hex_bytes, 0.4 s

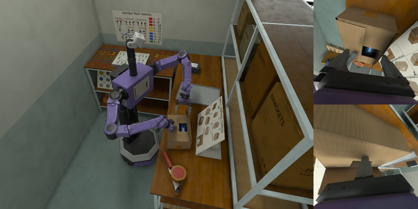R 128 1143 852, 55 76 34, -52 0 85, 0. L 192 1086 952, -14 86 -50, 99 13 -5, 94. Base. Camera 1276, -1 72 69, 100 1 0

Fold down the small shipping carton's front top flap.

800800800800800800FFF8B779793C7237EB872000800800800
